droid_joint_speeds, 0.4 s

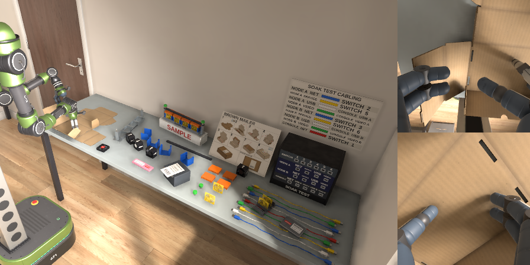R joints -21 -1 92 21 -57 141, 483 -43 19, 4 -4 -100, -62 -79 1, 73, tips 0 -46 145, 12 44 147, -12 44 146. L joints -4 11 94 39 -101 105, 521 122 121, -3 2 -100, 0 -100 -2, 34, tips 0 26 130, 12 -25 131, -12 -25 131. Torso joints 708. Base. Camera -584 -1607 1143, 74 41 -54, 52 -85 7

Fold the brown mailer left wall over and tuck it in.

[0.00, 0.00, 0.01, 0.00, 0.00, 0.00, 0.45, 0.000, 0.000, 0.000, 0.000, 0.000, 0.000, 0.000, 0.000, 0.000, -0.04, 0.58, -1.09, -0.04, 0.21, -0.12, 0.73, 0.000, 0.000, 0.000, 0.000, 0.000, 0.000, 0.000, 0.000, 0.000, 0.000, 0.000, 0.000, 0.000]
